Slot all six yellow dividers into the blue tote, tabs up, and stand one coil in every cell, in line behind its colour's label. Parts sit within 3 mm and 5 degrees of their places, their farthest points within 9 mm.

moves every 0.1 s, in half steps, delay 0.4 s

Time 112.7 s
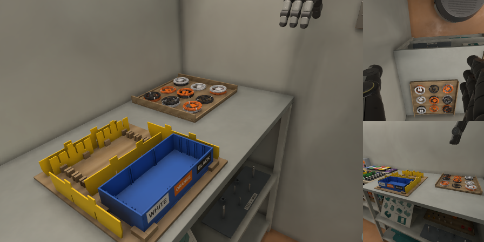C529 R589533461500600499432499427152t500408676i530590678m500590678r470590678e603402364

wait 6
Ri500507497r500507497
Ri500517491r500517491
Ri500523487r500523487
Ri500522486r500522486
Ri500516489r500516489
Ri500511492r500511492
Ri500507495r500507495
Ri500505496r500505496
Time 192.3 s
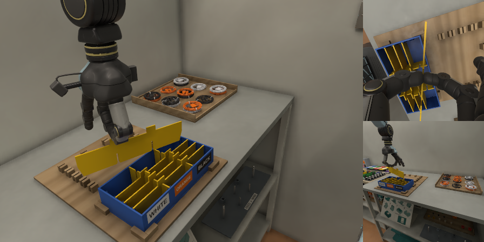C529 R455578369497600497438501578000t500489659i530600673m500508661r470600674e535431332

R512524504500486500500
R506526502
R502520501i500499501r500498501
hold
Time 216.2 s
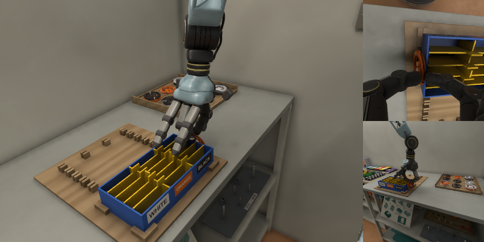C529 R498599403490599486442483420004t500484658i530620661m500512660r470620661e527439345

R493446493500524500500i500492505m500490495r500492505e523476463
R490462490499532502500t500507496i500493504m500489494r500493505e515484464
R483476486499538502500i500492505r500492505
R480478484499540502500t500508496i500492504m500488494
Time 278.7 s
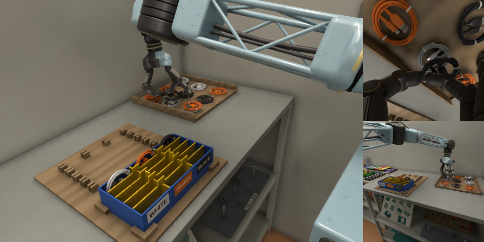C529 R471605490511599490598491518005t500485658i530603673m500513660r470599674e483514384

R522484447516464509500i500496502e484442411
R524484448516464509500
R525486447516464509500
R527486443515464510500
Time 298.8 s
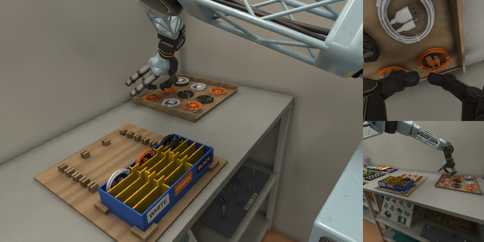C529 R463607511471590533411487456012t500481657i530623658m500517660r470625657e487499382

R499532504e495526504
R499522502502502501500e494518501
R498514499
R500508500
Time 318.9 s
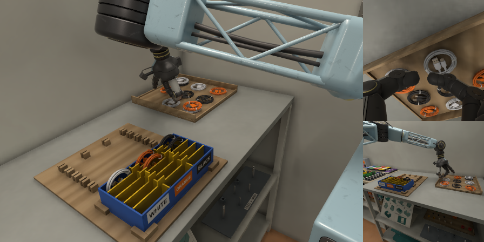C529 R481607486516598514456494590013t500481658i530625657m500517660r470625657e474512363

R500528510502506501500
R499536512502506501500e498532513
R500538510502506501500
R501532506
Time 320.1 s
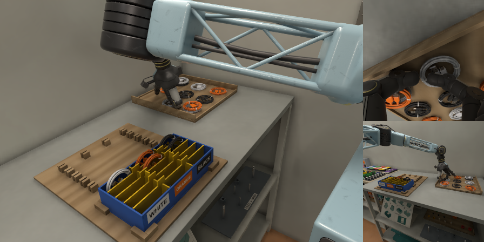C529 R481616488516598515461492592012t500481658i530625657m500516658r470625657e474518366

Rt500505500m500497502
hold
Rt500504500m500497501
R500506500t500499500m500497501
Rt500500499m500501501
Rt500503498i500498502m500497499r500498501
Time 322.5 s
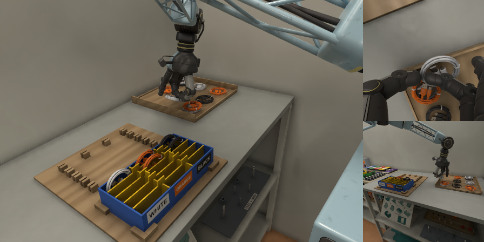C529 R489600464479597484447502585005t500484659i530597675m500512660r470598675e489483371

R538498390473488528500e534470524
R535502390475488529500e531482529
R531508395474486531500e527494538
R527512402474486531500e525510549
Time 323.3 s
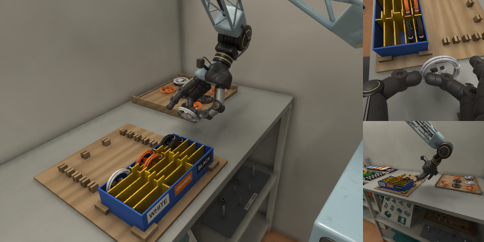C529 R502597420450571450431503573005t500484659i530594676m500512660r470596676e502469379

R505538462480490522500e530546572
R503532475487494515500e530530558
R502524490493496507500
R501516496
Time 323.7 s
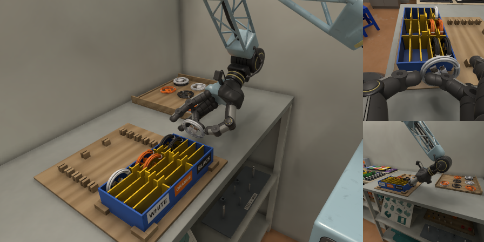C529 R505602405444550434424500565005t500484659i530594676m500512660r470596676e505478391

Rt500505497m500492496r500499500
Rm500494497
Rm500492496
Rt500506496m500491495r500499500
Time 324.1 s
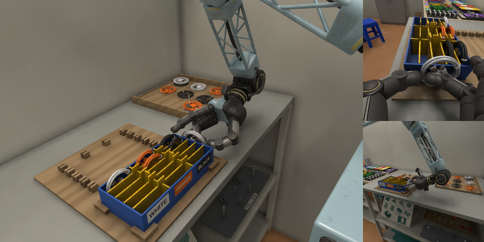C529 R506607400442539428422498562005t500484659i530594676m500512660r470596676e508483399

Rt500507495m500490494
R500502500m500489494
Rt500508495
R500504500
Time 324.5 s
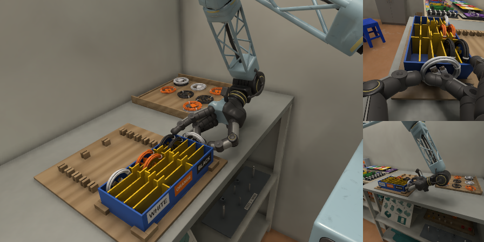C529 R506608400442539428422498562005t500484659i530594676m500512660r470595676e508483399

R500506500
R500510500
R500512500t500506496m500491495
Rt500502499m500497499
Rt500499500m500501500
hold
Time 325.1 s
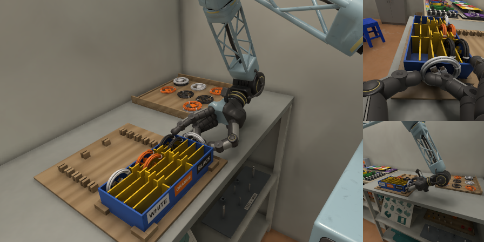C529 R506608400442538428422497562005t500484659i530595676m500512660r470595676e509484400

Rt500498500
Rt500498500m500502500
Rt500498500
hold
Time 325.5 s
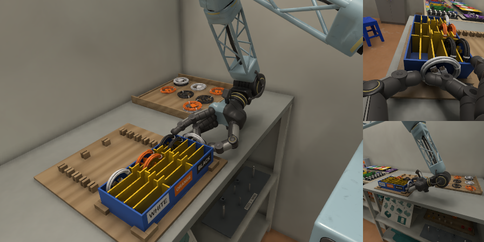C529 R506609400441538429422495562005t500484659i530595676m500513660r470595676e509484401

Rt500499500m500501500
R501506498t500498500m500502500
R504506498
R509504504497500493500i500498501
R512504511499498494500
R513500516503494495500i500496502
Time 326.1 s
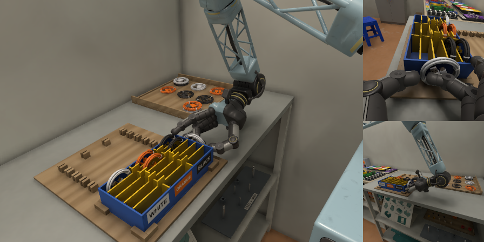C529 R506609400441538429422495562010t500482659i530595676m500515660r470595676e509484401

R510494517508488498500
R504486512518482503500e492480477
R500482510523478506500i500512494r500512494e488472468
R497480508524474507500i500517491r500517491
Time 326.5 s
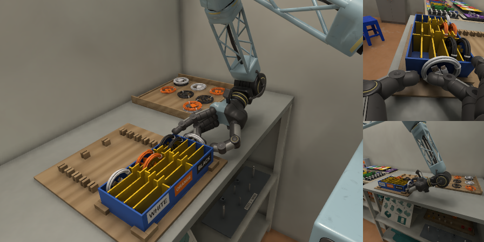C529 R507609401442539428421495561013t500480659i530596675m500516660r470595676e510484401

R497480505526472508500t500500499i500521487r500517490
R495480504526472508500i500516489r500516489
R492478504529472508500i500514490r500514490
R491480503529472508500i500510492e493458451
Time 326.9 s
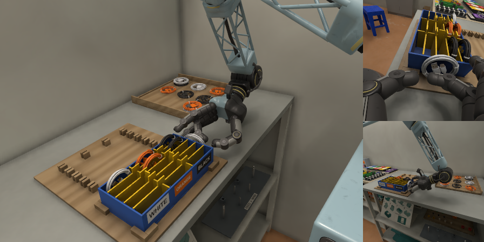C529 R508607404450547427414486549013t500480659i530599674m500516660r470600673e508479396

R492480502528472509500i500507495r500506495e493460451
R490480500526474508500e495462451
R488480499526474508500e498458450
R487482498526472508500r500503497e499458448
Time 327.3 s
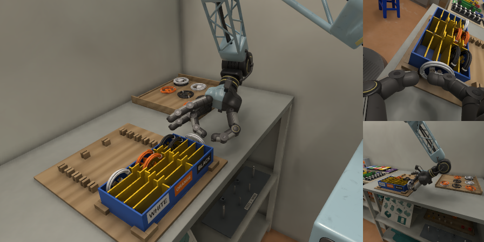C529 R507603405462558428408473527013t500480658i530620661m500516660r470621660e507470387

R486482500529472508500e502458448
R486484500529472508500e504460445
R487482498528474509500
R486486495526472508500
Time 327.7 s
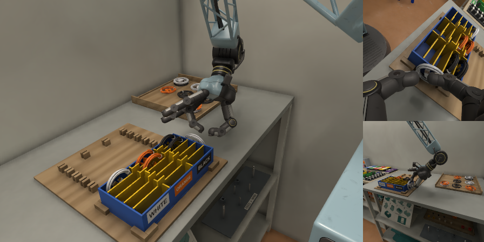C529 R506599405471569433407464504013t500480658i530625657m500516660r470622660e507462378

R486486495526472508500
R486486495529472508500
R487488494529474508500e513462446
R489490495528474509500e512466448
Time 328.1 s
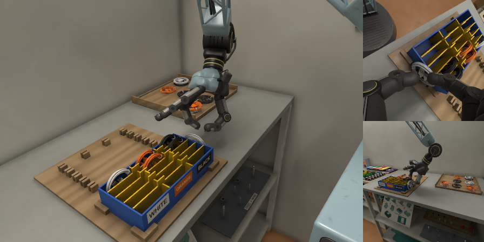C529 R503596405478579443411459478013t500480658i530625657m500516660r470622660e509454367

R489492495526474508500
R490492493526472508500
R491494492529472508500
R493496493526474508500
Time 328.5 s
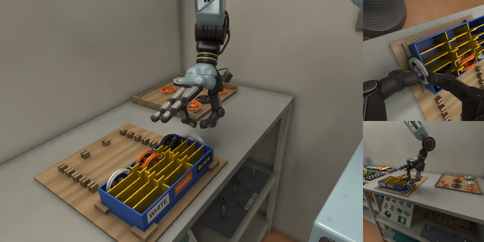C529 R501594404483588455420461454013t500480658i530624657m500516660r470622660e511446357

R495498494524476507500
R495498497518482505500
R495498497512488504500
R499500497506496502500
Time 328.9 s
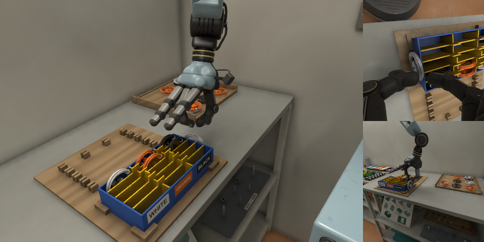C529 R499593403485594469433467433013t500480658i530624657m500516660r470622660e516440348

hold
hold
hold
hold
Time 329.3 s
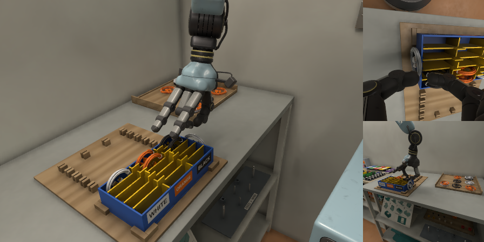C529 R498593403484596478443473422013t500480658i530624657m500516660r470622660e520436345

R501506503499498502500
R501514503496494502500e487514515
R501524503495494504500e482520522
R502528501495494504500
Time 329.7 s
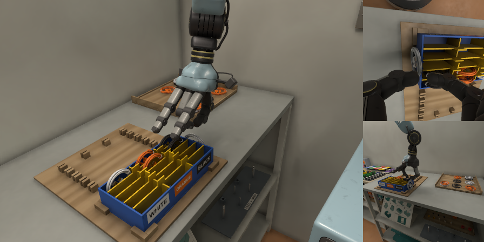C529 R498593403484596478443473423013t500480658i530624657m500516660r470622660e520436345

R503526499
R502518501
R500514500
R500508500
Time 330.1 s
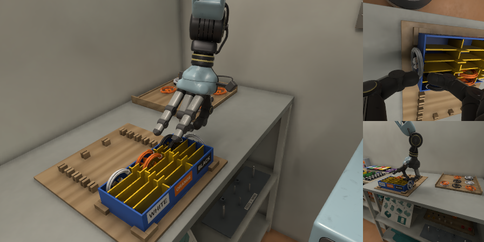C529 R498597403483595475446470421013t500480658i530624657m500516660r470622660e517440349

R500504500
hold
hold
Rt500504500m500497500r500503497
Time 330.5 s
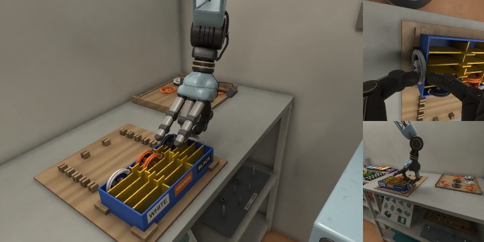C529 R498600403483595475447469421013t500480658i530624657m500516660r470622660e515441351

Rt500505500m500495500
hold
Rt500504500m500495500
Rt500499500m500499500
Rt500501498i500499501m500495497r500502498
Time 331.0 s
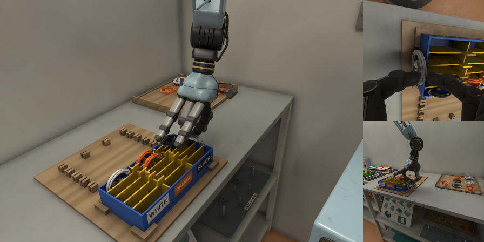C529 R498600403483595475447469421008t500483658i530624657m500514660r470622660e516441351

Rt500504497i500495504m500491495r500499501
Rt500506496i500492507m500489493r500495504
R502498501i500492506r500492506
R505492503t500507496i500492506m500489494r500492506
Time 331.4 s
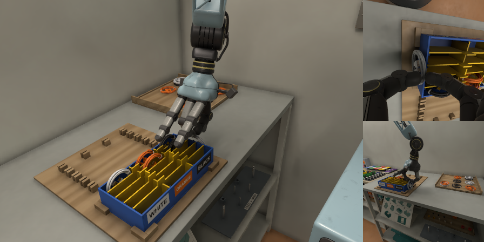C529 R498600403483595475447469421005t500484658i530624657m500512660r470621660e516441351

R508478506i500492506r500492506
R509458508i500492505r500492505
R507442507501504498500i500492505r500494504e529470472
R503432502501508498500i500492505r500498501e535464461
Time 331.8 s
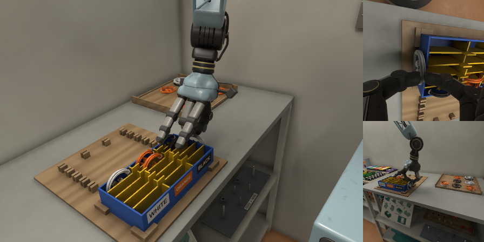C529 R498600403483595475447469421005t500484658i530615665m500512660r470614666e516441351

R497436493501514498500t500508496i500492505r500496502e536466459
R491446489498524499500e536470459
R485458483498534499500e531474458
R480466476499538497500r500496502
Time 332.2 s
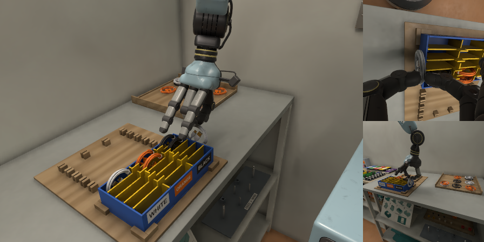C529 R499589405483595476445470422005t500484658i530606671m500512660r470606671e522435346

R476470468499538497500
R470474462499538497500r500496502
R465478459501538498500
R460478453501538498500r500497501e527482443
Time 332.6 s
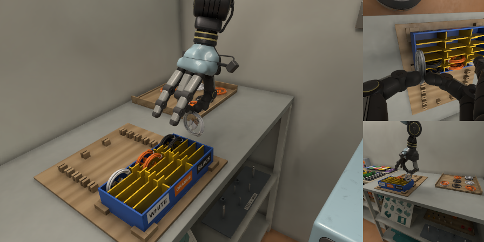C529 R497580401479596480429471436004t500484658i530600675m500512660r470602673e529429338

R458482449501538498500e524486444
R454484444498538499500r500497501e522488444
R452488442498540499500e519492445
R452490442500540500500e516494443
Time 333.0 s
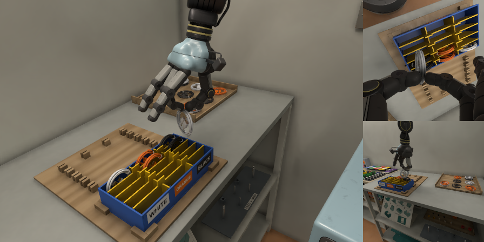C529 R490575393476596486414472457004t500484658i530600675m500512660r470598675e535425327

R451492441501538498500
R451494441501538498500
R450498443499538497500
R453500445498540499500e487516430
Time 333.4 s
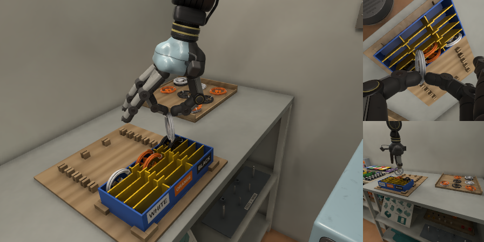C529 R480572382474596493405474483004t500484658i530600675m500512660r470596676e539423316

R456504448500538500500
R461506451501538498500
R465510456501538498500
R467512463500540500500
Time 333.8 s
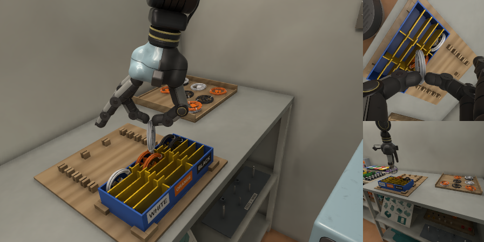C529 R470572371475597501404475509004t500484658i530600675m500512660r470596676e538425303

R473514469500540500500e467544421
R480516476499538497500e463548423
R484524481499532497500
R488530489500526500500
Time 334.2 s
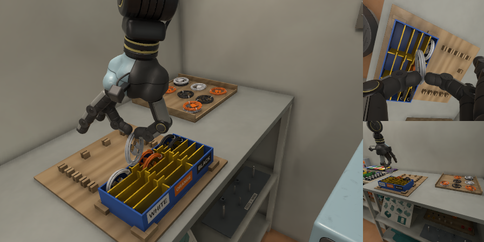C529 R463574362478597508409476535004t500484658i530600675m500512660r470596676e533431288

R496530495500516500500
R499526497
R500518500
R500508500
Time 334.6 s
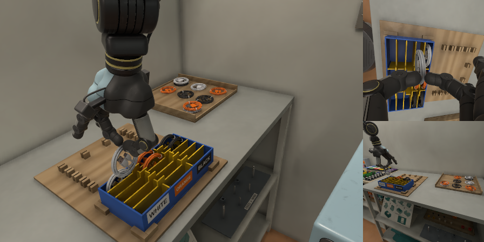C529 R460578358481597513420477555004t500484658i530600675m500512660r470596676e526440275

hold
hold
hold
R497504508502502504500
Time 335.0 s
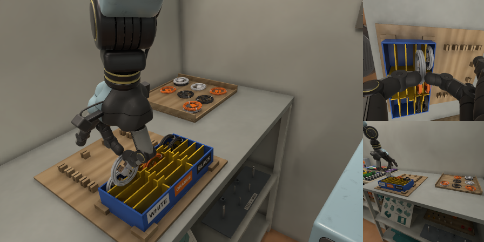C529 R459582358482597513422477558004t500484658i530600675m500512660r470596676e524442275

R494510513505502506500
R494518513505500506500
R497522508502500504500e486506510
R499532504501500503500
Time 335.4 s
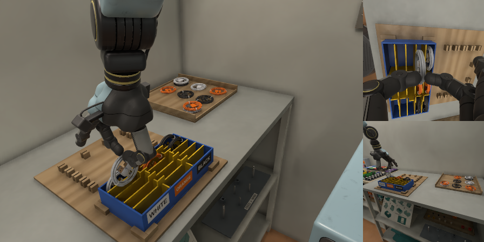C529 R459582358481597514422476558004t500484658i530600675m500512660r470596676e524441275

R499540502
R500548500
R502548501
R502542501e472516512
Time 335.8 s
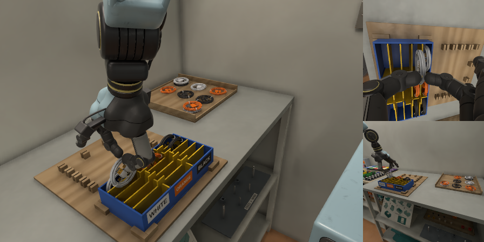C529 R458587360478596516423473558004t500484658i530600675m500512660r470596676e521442277

R500532500e478516507
R501520498e485510504
R500512500e491504506
Re495500504
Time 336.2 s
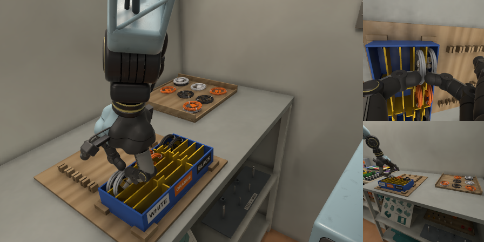C529 R458597360478596516423473558004t500484658i530600675m500512660r470596676e515445281

R500504500
hold
hold
hold
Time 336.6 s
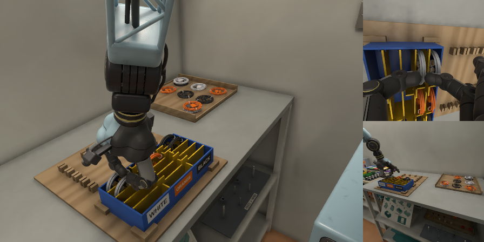C529 R458599360478596516423472557005t500484658i530600675m500512660r470596676e513447282

Rt500504498m500494498
Rt500500501m500499500
R502502501t500499500m500501500
R502496501
R502484504500502500500t500498500
R504468508501506498500t500499500i500502499m500501500r500502499
R507460525499514497500t500497500i500513492m500504500r500515492
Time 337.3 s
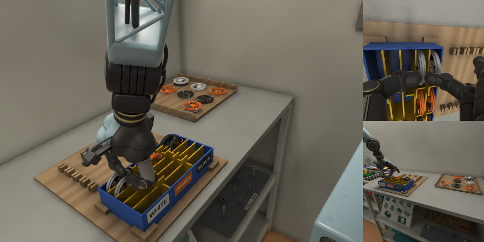C529 R458599360478596516423472557005t500484658i530600675m500512660r470596676e513447282

R510466548501524496500i500518488r500517491
R515478576500532493500i500517488r500516490e466536486
R519488591500532493500i500512491r500515489e452544499
R521492600502530494500i500509493r500512490
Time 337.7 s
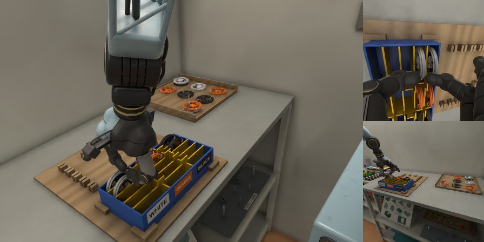C529 R459594362479596517425473561008t500483658i530603673m500514660r470599674e515445280

R525496608502526494500r500509492
R524500612502524494500i500503497r500505496e441536554
R525504615501522496500r500503498e441538561
R525506615501520496500e444538566
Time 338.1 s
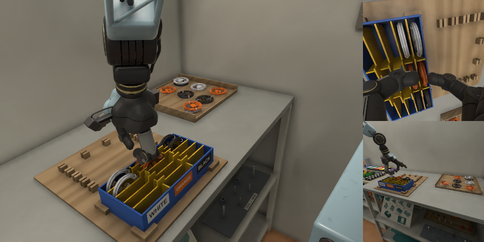C529 R463591379488597521439476575013t500481658i530622660m500517660r470619661e507453280

R526506613501520496500i500504496e448538571
R526508613502518497500e450538575
R524510612502518497500e455540578
R524510612502518497500e458542581
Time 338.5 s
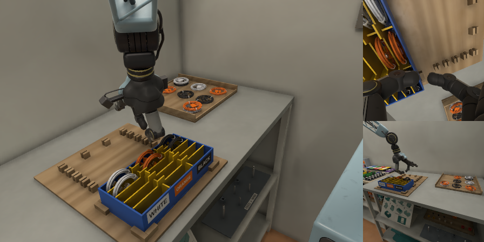C529 R468591402495597522451478584013t500481658i530622660m500517660r470625657e496460293

R526510613502518497500e462544583
R526510613501518498500e466546588
R526512613501518498500e470548589
R526512613502516497500e474550589
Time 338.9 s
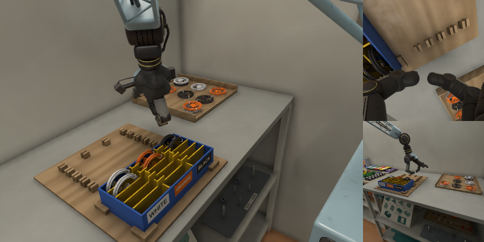C529 R473593425501597523462479590013t500481658i530622660m500517660r470625657e486468309

R524514612502516497500e479550590
R524516612502518497500e484552593
R524516612502520497500e487556596
R524516612502520497500e493558595
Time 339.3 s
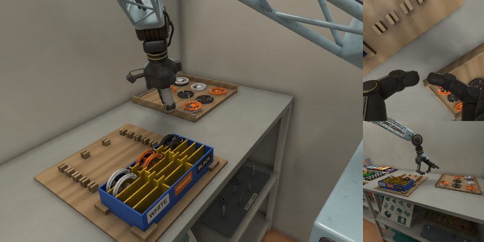C529 R478595448506597523473480594013t500481658i530622660m500517660r470625657e479478327

R526516610502518497500e498562598
R526520610502520497500e504564600
R526520610502522497500e510566602
R524524609502524497500e515570601
